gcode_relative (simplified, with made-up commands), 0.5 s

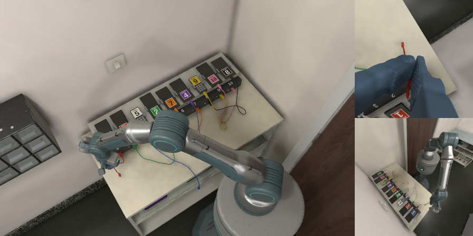R 510 438 1016, 8 6 -99, 78 62 10, 1. Base. Camera -120 429 2403, 42 -24 -88, -55 -84 -3

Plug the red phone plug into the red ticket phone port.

G91 G1 X-14.5 Y-2.3 Z-23.1 A0.9 B-1.4 C0.9 S0.0
